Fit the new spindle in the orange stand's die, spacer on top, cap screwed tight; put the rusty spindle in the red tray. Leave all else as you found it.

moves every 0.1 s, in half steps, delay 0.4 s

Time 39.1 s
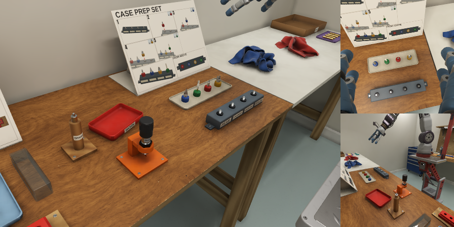C535 R554541456463575555583500556126t518426647i518574647m482574647r482426647e594425358

hold
R496502497t500504500i500496500m500496500r500504500
R493504490497500499500t500507500i500493500m500493500r500507500
R484510479493498499500t500510500i500490500m500490500r500510500
R477516469491498500500t500510500i500490500m500490500r500510500
R467522458488498499500t500509500i500489500m500489500r500510500
R457526447484498499500t500507500i500489500m500489500r500511500
R452530441481496498500t500505500i500489500m500489500r500511500
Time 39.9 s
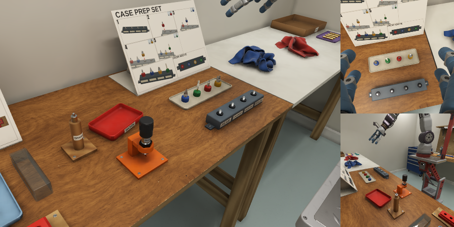C535 R553542455464576554583500556121t518431647i518568647m482568647r482432647e594425358

R451532437480494496500t500505500i500489500m500489500r500511500
R450532435482496495500t500506500i500489500m500489500r500511500
R450532435482496495500t500507500i500489500m500489500r500511500
R450532435481494493500t500508500i500489500m500489500r500511500
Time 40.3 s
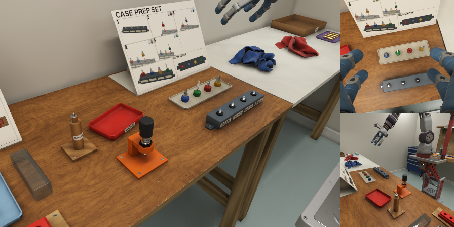C535 R546547445464581545582505557097t518443647i518555647m482555647r482444647e592425357

R448532436483494492500t500509500i500496500m500496500r500504500
R448532436483496492500t500509500i500495500m500495500r500505500
R448532436482496491500t500509500
R448532436484494490500t500499499i500496499m500496499r500504499
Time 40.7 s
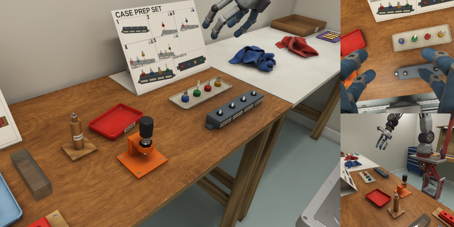C535 R535554431466588533580509559077t518450647i518542647m482542647r482457647e587426356

R447532434486494489500t500510498i500481496m500481496r500519496
R449532433486494489500t500502500i500499500m500499500r500501500
R449532433486494489500t500506500i500495500m500495500r500505500
R448530436488494488500t500499501i500509502m500509502r500491502
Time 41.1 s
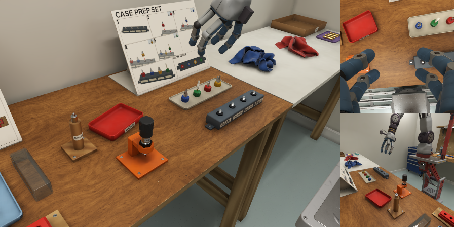C535 R524561417471593521578511561060t518461647i518537647m482537647r482463647e580427357

R447530434490494487500
R446530433490494487500
R446528433491494486500i500503500m500503500
R447524434493494486500
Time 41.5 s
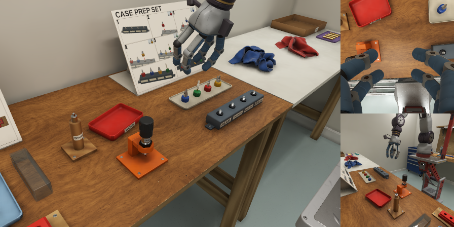C535 R514568402479597511576510564050t518465646i518530646m482530646r482470646e571430357

R448522436493494486500
R453520443494494487500
R462516452495496489500
R472510464497498493500
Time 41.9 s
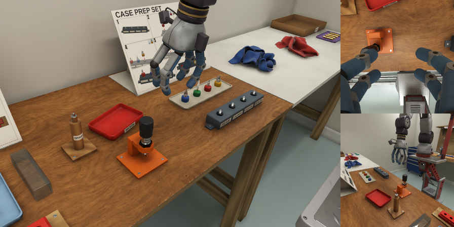C535 R503574388489599504574505567056t518464647i518536647m482536647r482464647e559434356

R480508476497498495500
R490504487
R496502495
hold
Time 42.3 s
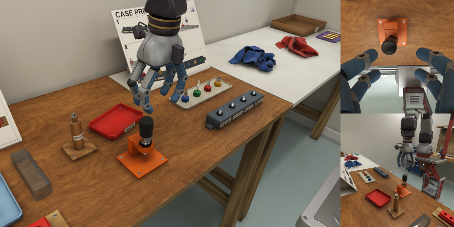C535 R494578376498600501572501569056t518464647i518536647m482536647r482464647e549439352

hold
R500500500500502500500
R500502500500508500500
R498506501500516500500
R497510504500530500500
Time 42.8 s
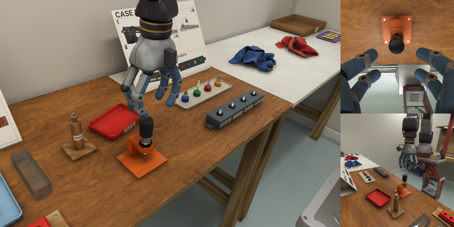C535 R492578373500600500572500570056t518464647i518536647m482536647r482464647e546440351

R495514504500544500500t500502500i500498500m500498500r500502500
R495518504500552500500t500505500i500495500m500495500r500506500
R495518503500554500500t500505500
R495518503500554500500t500506500i500495500m500495500r500506500
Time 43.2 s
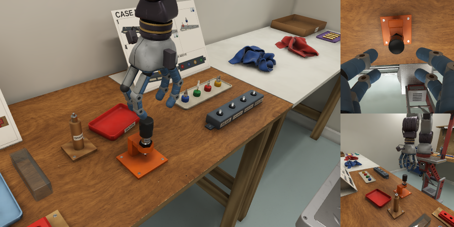C535 R492579374500600500576500565056t518464647i518536647m482536647r482464647e545441351

R493518503498554501500t500506500i500494500m500494500r500506500
R494520505498552501500t500506500i500494500m500494500r500506500
R495520504500550500500t500506500i500494500m500494500r500506500
R496522502500540500500t500506500i500494500m500494500r500506500
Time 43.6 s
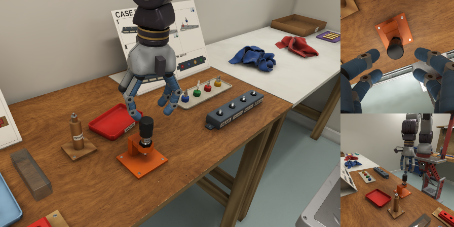C535 R491582374500600500594500534049t518468647i518533647m482533647r482468647e543443353

R498524501500530500500t500506500i500494500m500494500r500506500
R498526501500522500500t500506500i500494500m500494500r500506500
R498526501500514500500t500506500i500494500m500494500r500506500
R500520500500508500500t500506500i500494500m500494500r500506500
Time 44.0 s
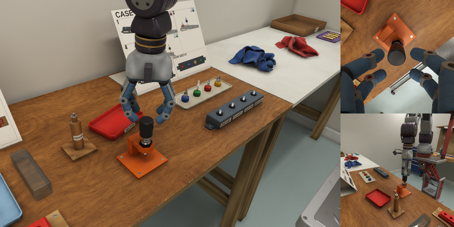C535 R490587375500600500600500497036t518475647i518527647m482527647r482475647e540445354

R500514500500506500500t500506500i500494500m500494500r500506500
R500506500t500506500i500494500m500494500r500506500
Rt500501500i500494500m500494500r500506500
Ri500499499m500494499r500506499
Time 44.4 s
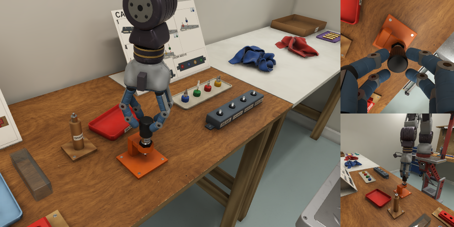C535 R489592375500600500598500479022t518482647i518520647m482520647r482481647e536449356

Rt500499499m500494499r500504499
Rt500507497i500491496m500493497r500508496
Rt500516494i500479491m500483492r500518491
Rt500519492i500474488m500478488r500523488
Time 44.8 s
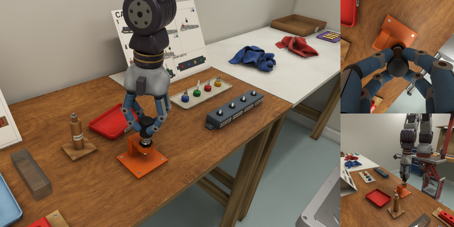C535 R489594375500600500597500477012t518487647i518515648m482513647r482488647e535450356

Rm500481490r500519490
Ri500475488r500516492
Rt499518491i500473487m500486493r500515492
R500498500500498500500i500471485m500485492r500516491
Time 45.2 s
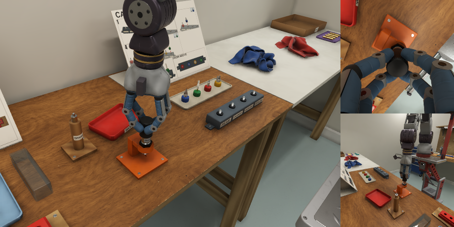C535 R489594375500600500597500477009t519489646i518513646m482508645r482494645e535450356

R500498500500490500500t499517492i500474488m500488494r500513493
R501498502500474500500
R501498502500438500500i500474487m500489495
R501498502500406500500t498518491i500470484m500487493r500518491
R500498500500388500500t498517491i500470484m500481489r500524486
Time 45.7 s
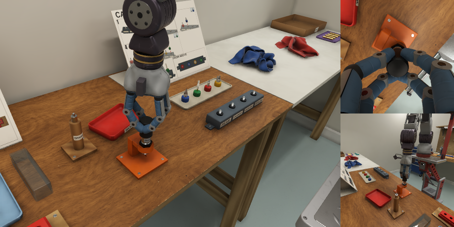C535 R489594375500600500597500477008t519489646i518513646m482504644r482496644e535450356

R501496502500384500500t497517490i500467482m500481487r500528483
R499496503500384500500i500467481r500529482
R498496501501384502500
R498496501501384502500
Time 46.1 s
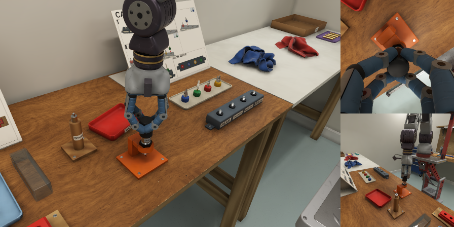C535 R489594375500600500598500518003t521494645i518513647m482501643r482493645e535450356

R496496502502384499500
R496496502502384499500
R496496500500384500500
R496496500500384500500
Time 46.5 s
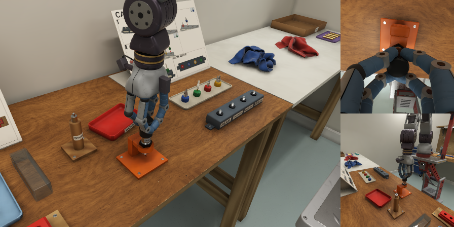C535 R490594375500600500553500585002t521494645i518512646m482501643r482492646e535450356

R496496500500384500500
R495496498500384500500
R495496498502386499500
R496496497502386499500
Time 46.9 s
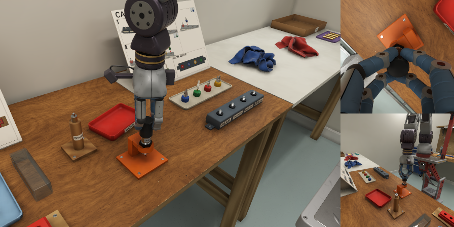C535 R490594376500600500472500596002t521494645i518512646m482501643r482493646e535450356

R496496495502384499500
R496496495502384499500
R497496495502384499500
R497496495502384499500
